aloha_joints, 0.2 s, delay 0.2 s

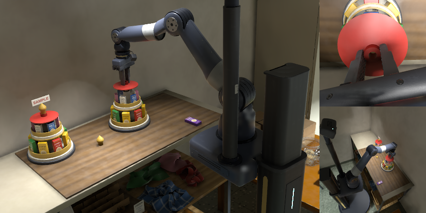R joints -17 50 50 1 80 -5, 618 178 228, 0 1 -100, -38 92 1, 27. Torso joints 588. Base. Camera -922 1008 890, 76 -50 -42, -57 -82 -6
[-0.303, 0.869, 0.879, 0.012, 1.391, -0.092, 0.25, 0.588, 0.000, 0.000, 0.000]

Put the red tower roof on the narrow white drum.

[-0.304, 0.873, 0.888, 0.011, 1.377, -0.090, 0.20, 0.588, 0.000, 0.000, 0.000]
